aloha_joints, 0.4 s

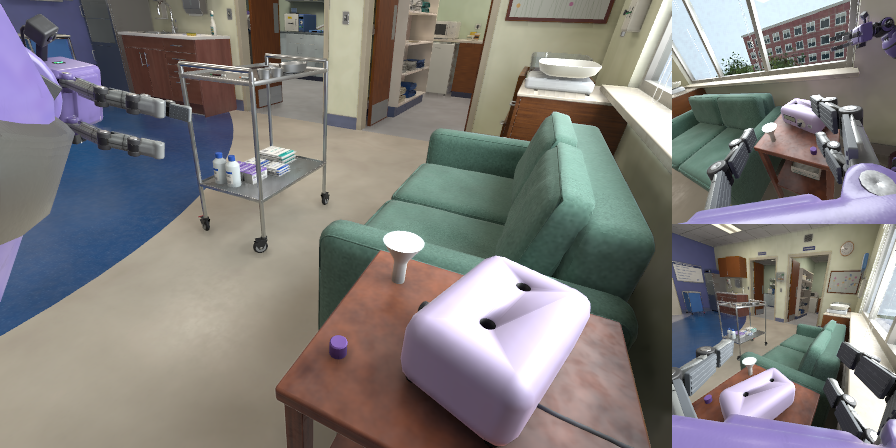R joints 25 51 43 132 -79 53 -13, 534 -253 422, 71 70 -7, 69 -71 -15, 128. L joints -9 43 68 123 -45 71 -55, 370 393 360, 67 -72 -21, -73 -68 1, 84. Torso joints 289. Camera 164 -116 486, 64 58 -49, 68 -73 3
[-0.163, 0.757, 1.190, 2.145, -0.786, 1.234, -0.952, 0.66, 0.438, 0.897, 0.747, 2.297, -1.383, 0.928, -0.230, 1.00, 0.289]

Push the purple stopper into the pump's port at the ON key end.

[-0.191, 0.824, 0.983, 2.270, -1.043, 1.099, -0.899, 0.44, 0.438, 0.897, 0.747, 2.296, -1.382, 0.929, -0.231, 1.00, 0.289]
